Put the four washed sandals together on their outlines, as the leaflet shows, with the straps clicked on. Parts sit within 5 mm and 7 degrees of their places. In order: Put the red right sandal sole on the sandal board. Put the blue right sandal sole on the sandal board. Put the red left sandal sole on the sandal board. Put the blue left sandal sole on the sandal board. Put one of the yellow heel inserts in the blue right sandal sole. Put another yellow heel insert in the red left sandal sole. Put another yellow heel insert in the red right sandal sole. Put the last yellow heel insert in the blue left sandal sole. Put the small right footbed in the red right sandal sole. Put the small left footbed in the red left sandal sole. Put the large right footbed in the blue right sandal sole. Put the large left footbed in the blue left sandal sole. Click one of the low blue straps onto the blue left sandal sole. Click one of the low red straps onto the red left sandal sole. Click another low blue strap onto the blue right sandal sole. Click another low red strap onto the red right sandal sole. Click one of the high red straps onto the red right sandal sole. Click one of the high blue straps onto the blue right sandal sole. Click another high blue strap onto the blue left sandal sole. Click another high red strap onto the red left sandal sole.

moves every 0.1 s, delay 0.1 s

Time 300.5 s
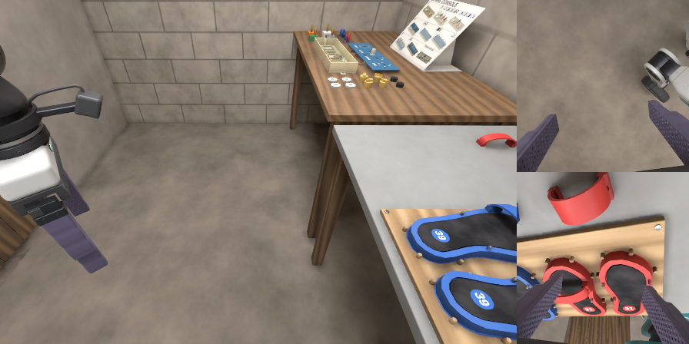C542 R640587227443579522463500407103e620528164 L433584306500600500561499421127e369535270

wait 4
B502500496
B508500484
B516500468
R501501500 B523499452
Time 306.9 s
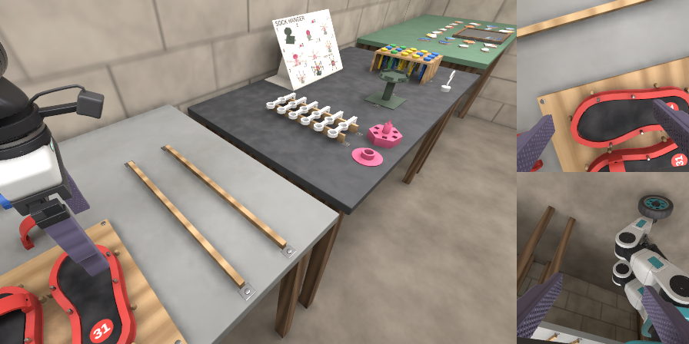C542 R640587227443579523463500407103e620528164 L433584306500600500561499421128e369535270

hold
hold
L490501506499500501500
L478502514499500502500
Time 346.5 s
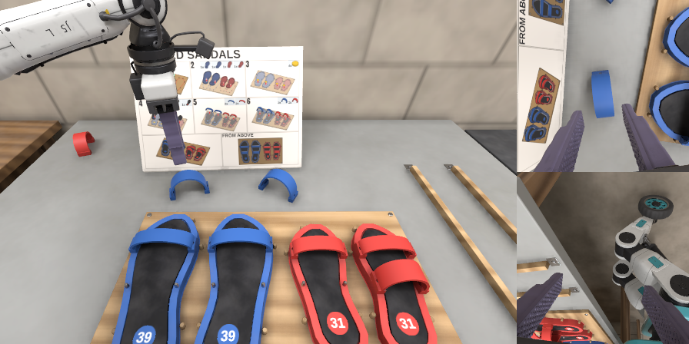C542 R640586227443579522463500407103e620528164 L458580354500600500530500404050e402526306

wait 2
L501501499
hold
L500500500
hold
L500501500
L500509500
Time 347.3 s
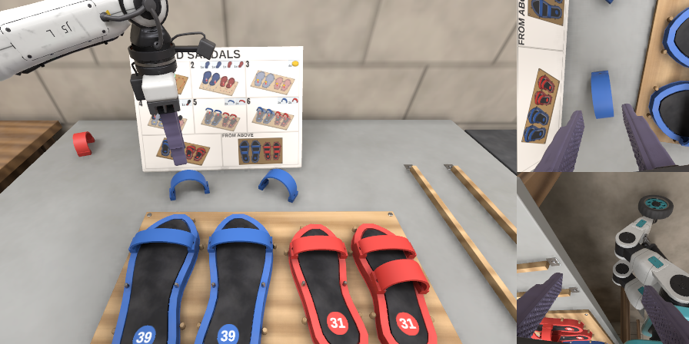C542 R640586227443579522463500407103e620528164 L458580354500600500530500404050e402526306

L500517500500501500500
L500523500500502500500
L500526500
L500525500
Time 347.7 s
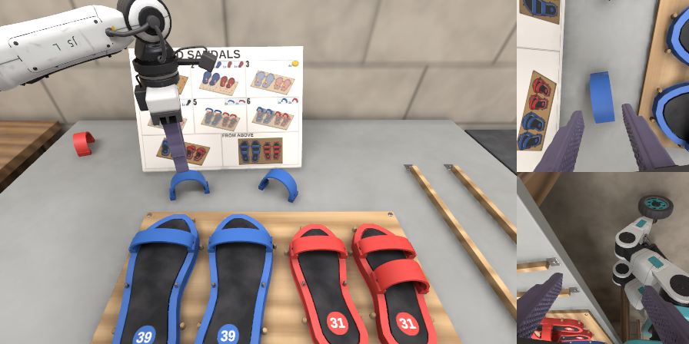C542 R640586227443579522463500407103e620528164 L458587354500600500528500404050e401529306

L500522500
L500517500
L500511500
L500506500
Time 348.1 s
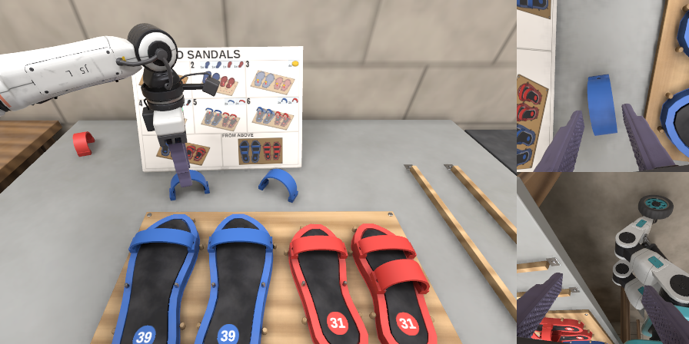C542 R640586227443579522463500407103e620528164 L458596354500600500528500404050e401533306

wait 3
L500500500500500500460
L500500500500500500460
L500500500500500500460
hold
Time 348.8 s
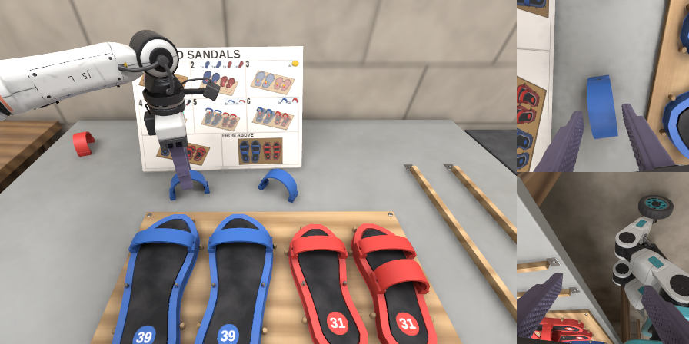C542 R640586227443579522463500407103e620528164 L458598354500600500528500404050e401534306

L500500500500500500460
L500500500500500500490
L500493500500501500490
L500482500500501500490
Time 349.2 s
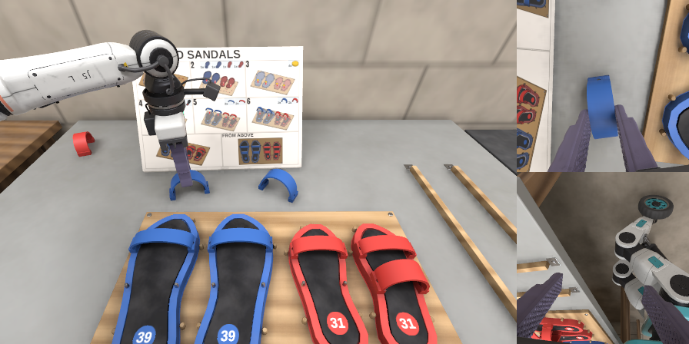C542 R640586227443579522463500407103e620528164 L458598354500600500528500404031e401534306

L503472495
L508465487500501500500
L514463476500503500500
L520466465500504500500e501483498
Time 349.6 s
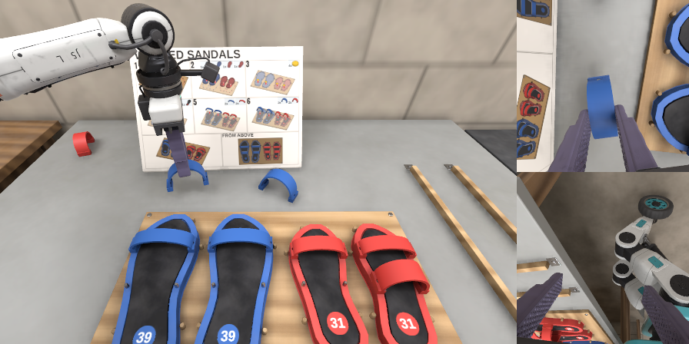C542 R640586227443579522463500407103e620528164 L460587351500600500526500404031e401530305

L524472458500505500500
L526477454499506500500
L527481451498506500500
L529483450499506500500
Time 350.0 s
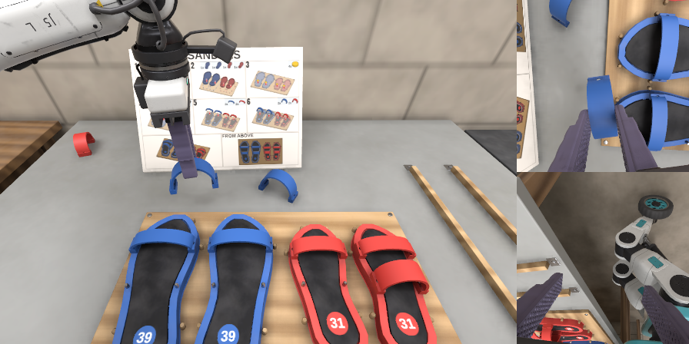C542 R640586227443579522463500407103e620528164 L469574334500600501519501402031e402523305

L528489450499507500500
L526498449499507500500
L523508453499507500500e516494506
L518519461499506500500e514499506
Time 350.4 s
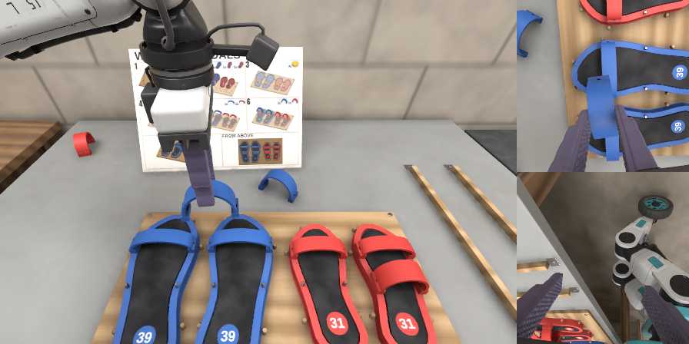C542 R640586227443579522463500407103e620528164 L481569312500600501509501400031e408519307

L512526471498505500500e510506506
L507527481498504499500e505511505
L503521489e501508502
L501512495500501500500e500503501
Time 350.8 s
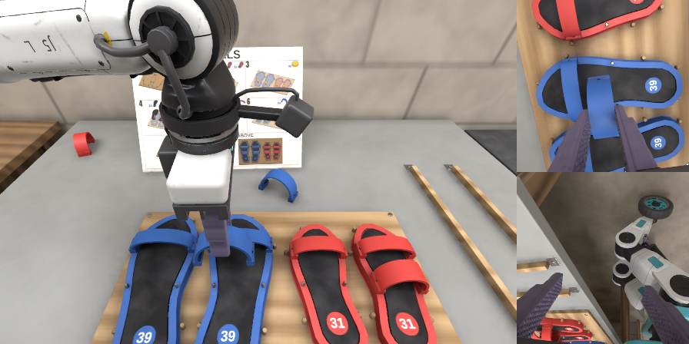C542 R640586227443579522463500407103e620528164 L487579299500600500501500400031e413520310

L501505498e500502501
hold
L500500500
hold
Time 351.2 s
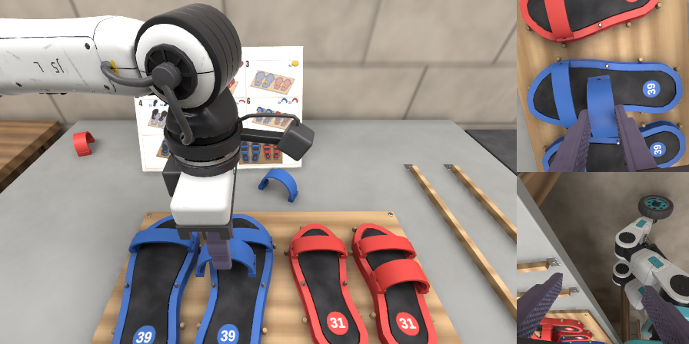C542 R640586227443579522463500407103e620528164 L487582298500600500501500400031e414521310

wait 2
L506503495
L512506490500500499500
L511509491
L506510494
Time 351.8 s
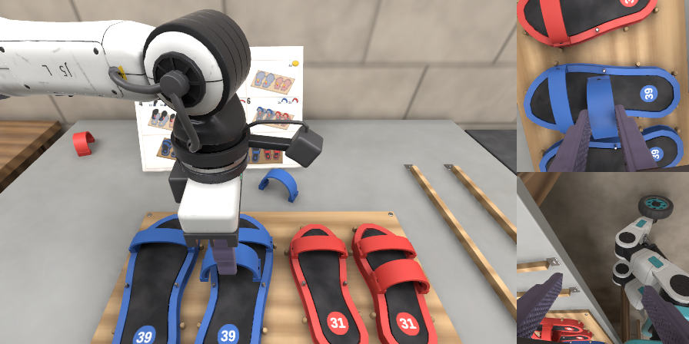C542 R640586227443579522463500407103e620528164 L490583296500600500501500400031e416521311

L502511497
L501511499
L501511499
L501512500
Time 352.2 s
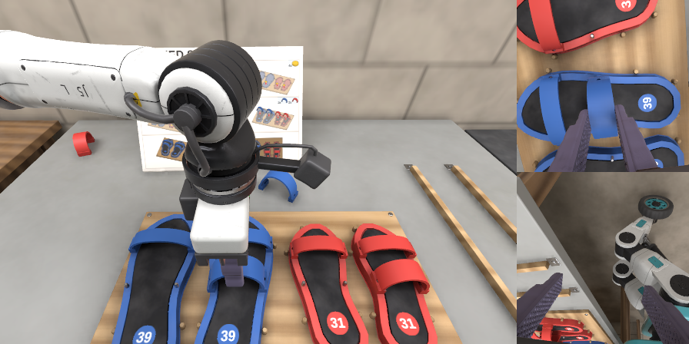C542 R640586227443579522463500407103e620528164 L491588294500600500501500400031e418523312

L500511500
L500511500
L500512500
hold
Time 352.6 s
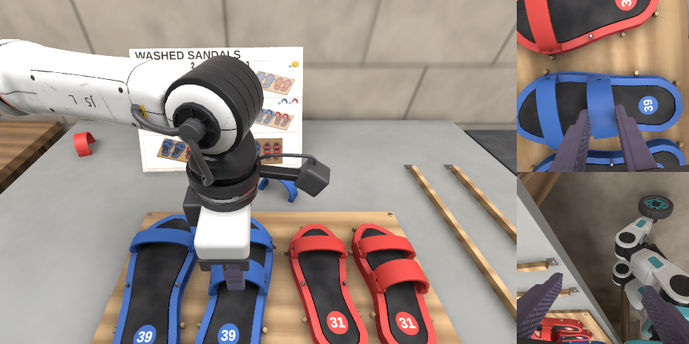C541 R640586227443579523463500407103e620528164 L492590294500600500501500400031e419525313

L500509500
L500506500
L500504500
L500502500
L500501500
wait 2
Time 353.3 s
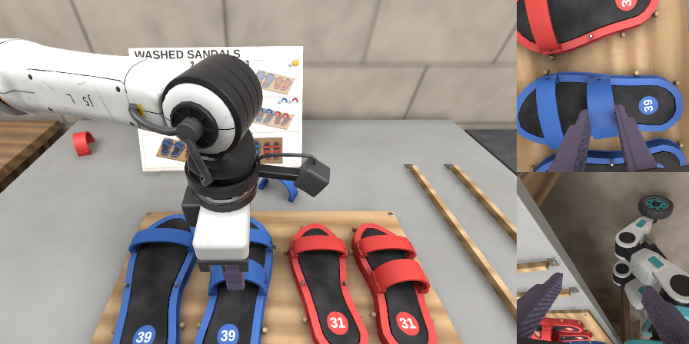C542 R640586227443579522463500407103e620528164 L492590294500600500501500400031e419524312

L500501500499500500519
hold
hold
hold
L500500500500500500500
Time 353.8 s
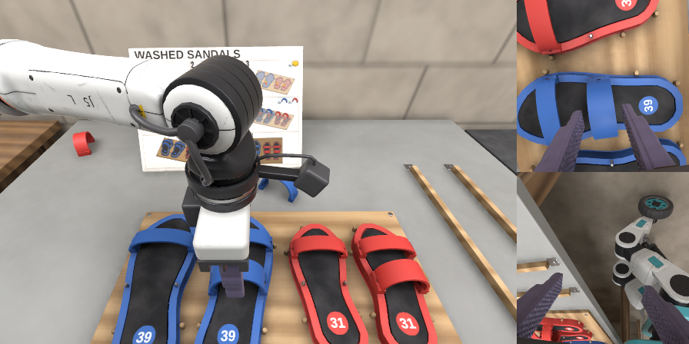C542 R640586227443579522463500407103e620528164 L492590294500600500500500400050e419524312

L500500500
L500494500
L500483500
L501475502
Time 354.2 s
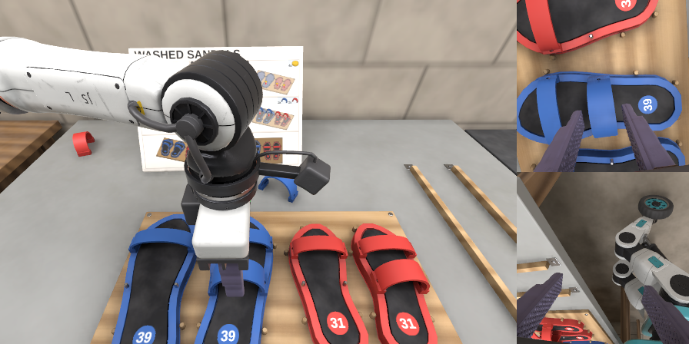C542 R640586227443579522463500407103e620528164 L492588294500600500501500400050e419524312

L502473505500502501500
L506479516500504502500
L512488530500508504500
L517496542500511506500e526496505
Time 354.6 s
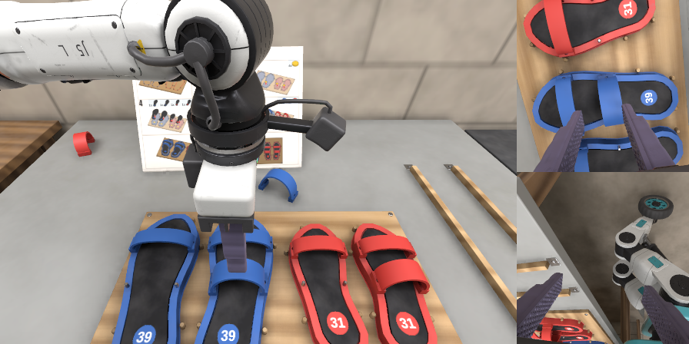C542 R640586227443579522463500407103e620528164 L494578299498600500496500400050e420520312

L520502550501513507500
L521504555502514507500
L522505556502515507500e538497502
L522505557503515507500e540490498
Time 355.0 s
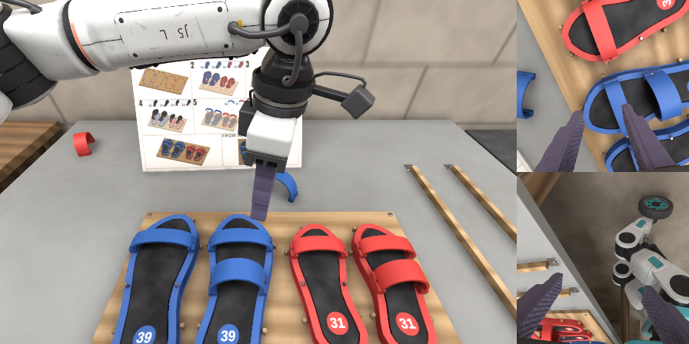C542 R640586227443579522463500407103e620528164 L502578321488599501476498403050e434519314

L523504557504514506500e543495497
L521504553505513505500e541500496
L517505545504512505500e537505495
L513503534504509503500
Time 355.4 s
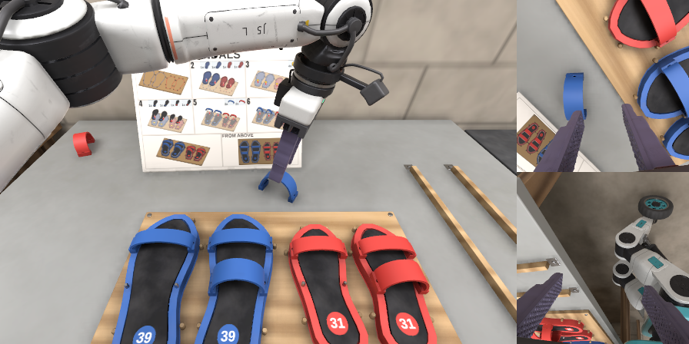C542 R640586227443579522463500407103e620528164 L511580344480598508457498410050e452518313

L509502522503506502500
L505501513
L502500505502502500500
hold
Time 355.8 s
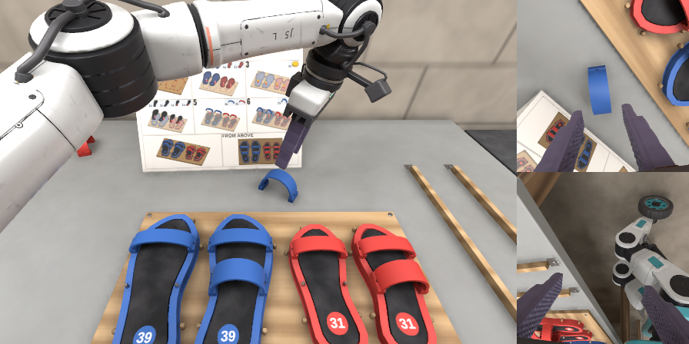C542 R640586227443579522463500407103e620528164 L514581352477597512451499413050e462520311

L500500501
hold
hold
hold
L496508502
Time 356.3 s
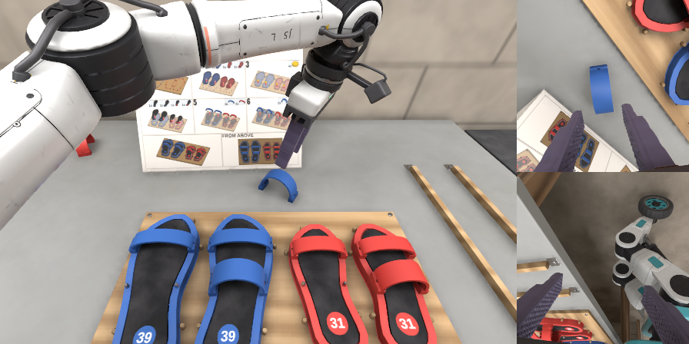C542 R640586227443579522463500407103e620528164 L514581353478597513450500413050e462520311

L492517505
L491523505
L493524504
L496524503
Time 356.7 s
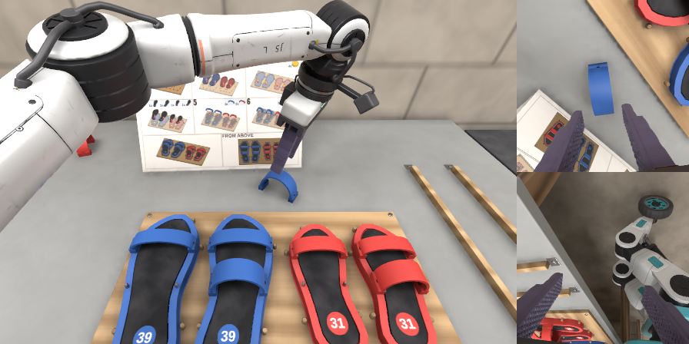C542 R640586227443579522463500407103e620528164 L512587354478597513450500413050e459522313

L498522502
L499517500499501500500
L500511500
L500506500500500500500
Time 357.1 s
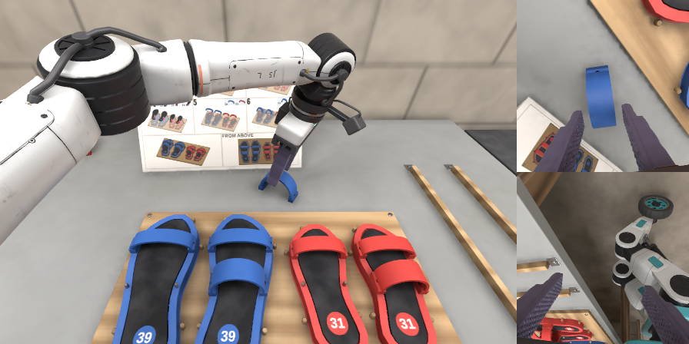C542 R640586227443579522463500407103e620528164 L511596355478597513450500414050e458527314

hold
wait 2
L500500500500500500460
L500500500500500500460
L500500500500500500460
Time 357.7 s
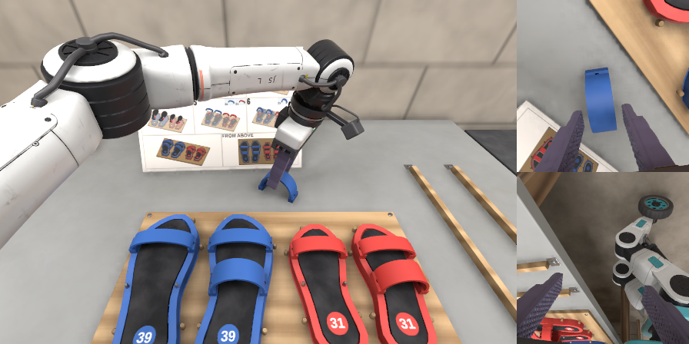C542 R640586227443579522463500407103e620528164 L511598355478597513450500414050e458528314

hold
L500500500500500500460
L500500500500500500490
L500494500500500500490
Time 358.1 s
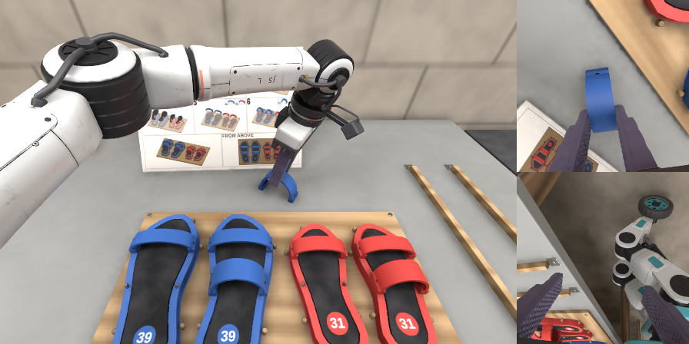C542 R640586227443579522463500407103e620528164 L511598355478597513450500414031e458528314

L500485500500500500490
L497474496
L492465489500498500500
L484462480500496500500
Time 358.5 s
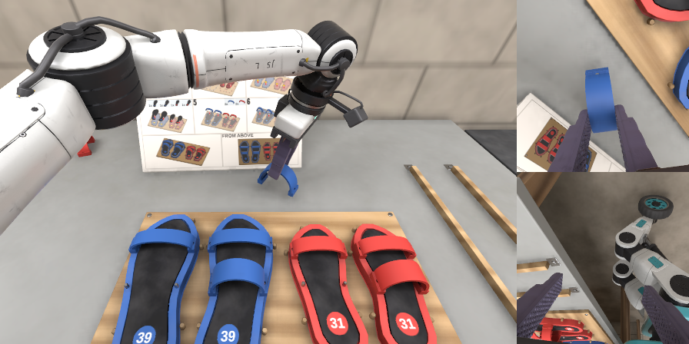C542 R640586227443579522463500407103e620528164 L510590354478597513450500414031e457525314

L476466470500494500500
L470471462499493500500e464471495
L466475458499493501500e462469491
L465479455499492501500e462470488
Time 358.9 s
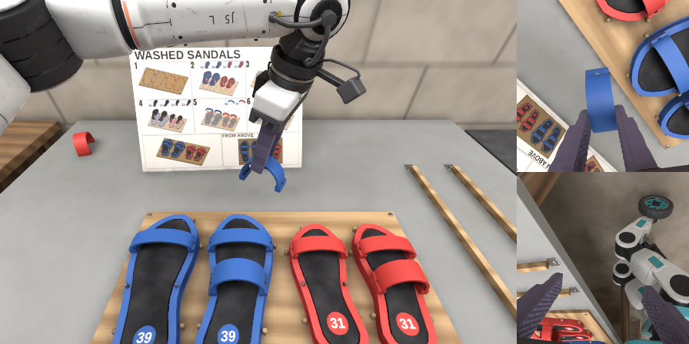C542 R640586227443579522463500407103e620528164 L499575340478597512457501410031e444514313

L463484454498491501500e462476487
L462489454498490500500e462485487
L461495455498489500500e461493488
L460501456498488501500e462498488
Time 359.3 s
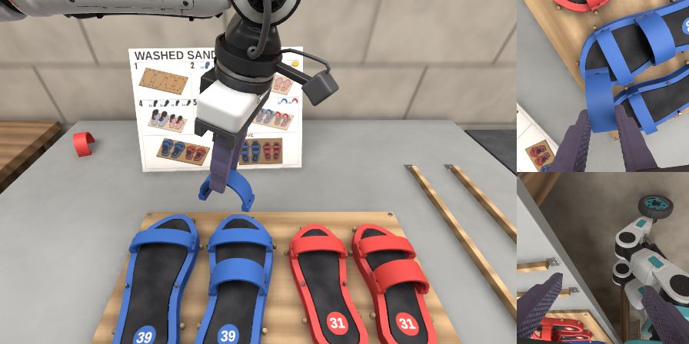C542 R640586227443579522463500407103e620528164 L483569320477597509469501405031e426503307

L459509457498487501500e462502488
L460517459499487501500e463507488
L462523463499487500500e465511488
L469524470499488500500
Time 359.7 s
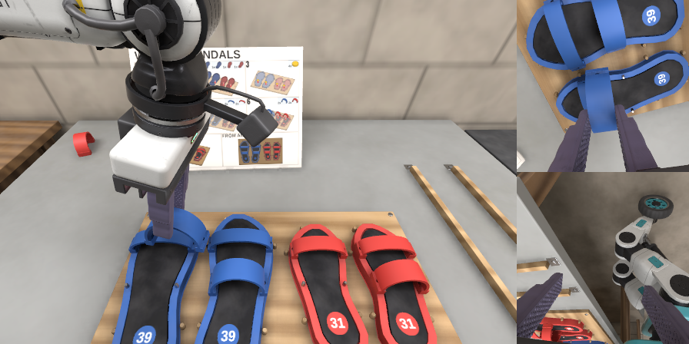C542 R640586227443579522463500407103e620528164 L466574302475597504487501401031e409504302

L477520478498491500500
L484515486499494501500
L491508492499496501500
L497503497
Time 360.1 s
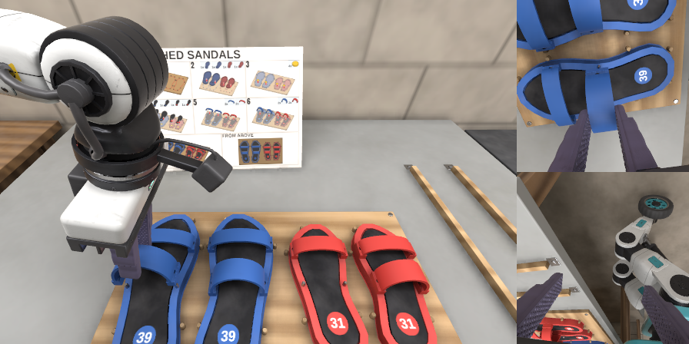C542 R640586227443579522463500407103e620528164 L456582294475597500500500400031e399509298

L499501499
hold
L500500500
hold
L501504501
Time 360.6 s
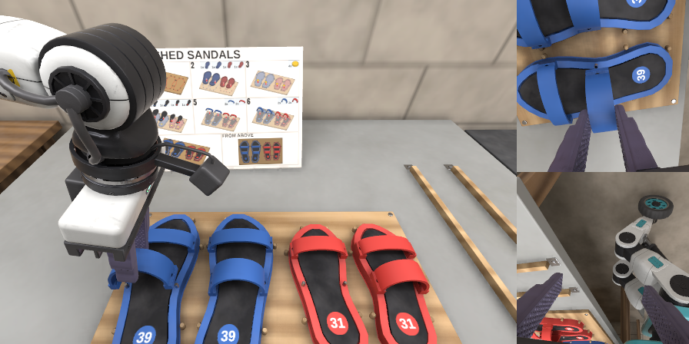C542 R640586227443579522463500407103e620528164 L456582293474597499500499400031e398510298

L501510501501500500500
L500513501
L500513500
L501513500500500499500
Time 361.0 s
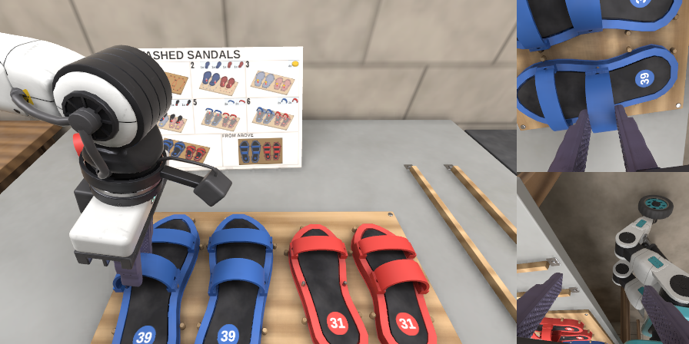C542 R640586227443579522463500407103e620528164 L456586294474597500500500400031e399511299

L500512500
L500511500
L500511500
L500512500
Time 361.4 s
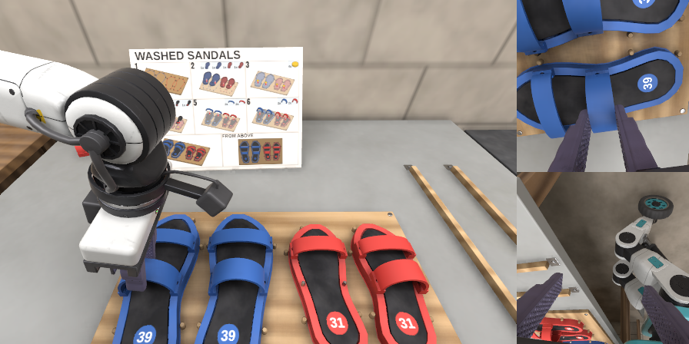C541 R640586227443579522463500407103e620528164 L456590294474597500500500400031e399513300

L500512500
L500511500e501500500
L500508500
L500505500
L500503500
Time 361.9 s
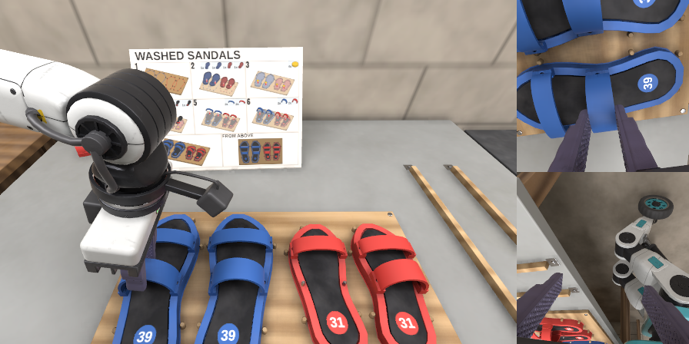C541 R640586227443579522463500407103e620528164 L456590294474597500501501400031e399512300

L500501500
hold
hold
L500501500500500500519
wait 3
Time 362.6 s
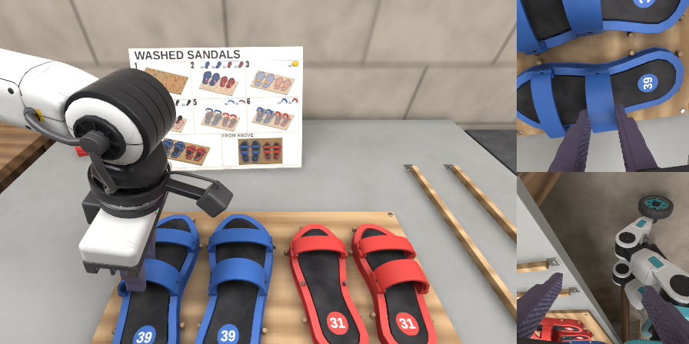C542 R640586227443579522463500407103e620528164 L456590294474597500501501400031e399512300

hold
hold
L500493500
L500481500
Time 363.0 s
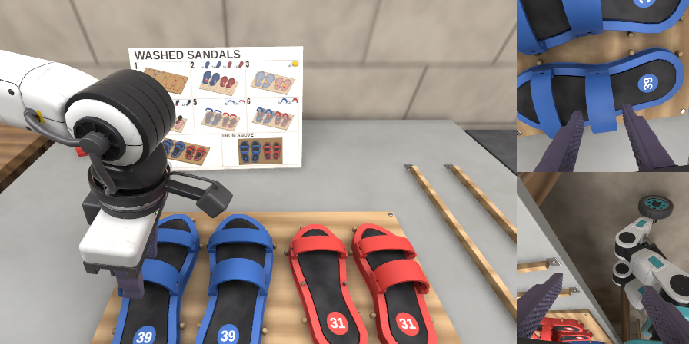C542 R640586227443579522463500407103e620528164 L456590294474597500501501400050e399512300

L499474502500499499500
L496473506500497498500
L488479516500491496500
L477490529500483493500
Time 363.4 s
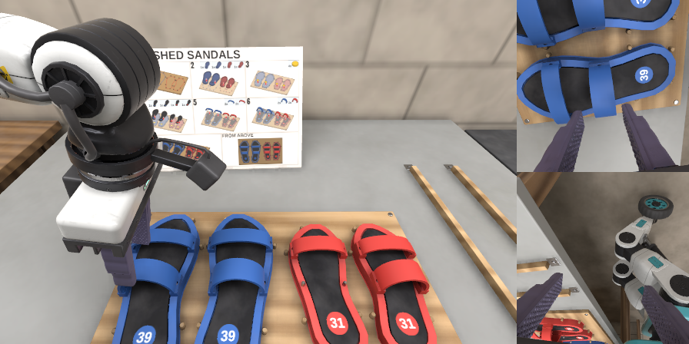C542 R640586227443579522463500407103e620528164 L455580295476597500503501400050e396510296

L467499539501476491500
L463504545503473491500
L462505549505472491500
L461506550506472491500
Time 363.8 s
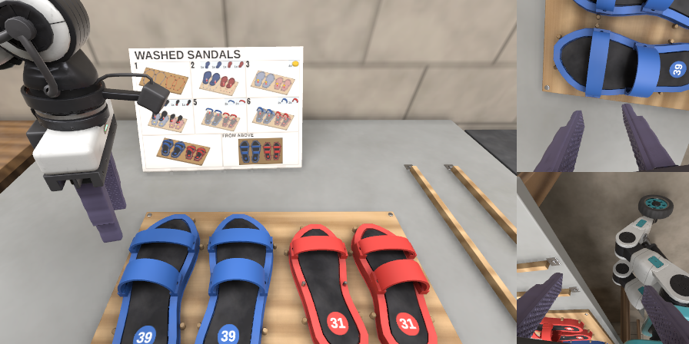C542 R640586227443579522463500407103e620528164 L443578310490599496535500406050e381520285

L461506551507472491500
L461505552508472492500
L460505552509472493500
L459504552510472494500e494504489
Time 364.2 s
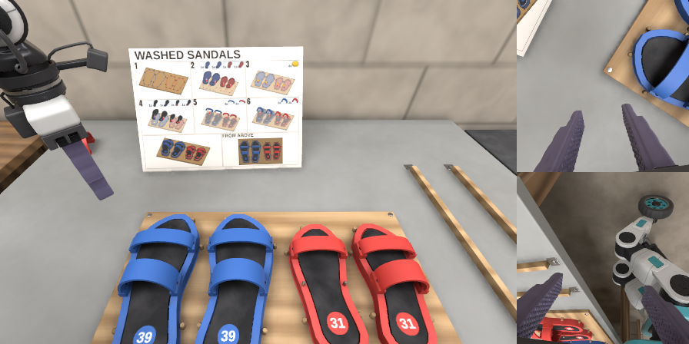C542 R640586227443579522463500407103e620528164 L426580332505600503570499429050e373529276

L459504553511472495500
L459503554512472496500
L458505554512472497500
L457504554513472498500
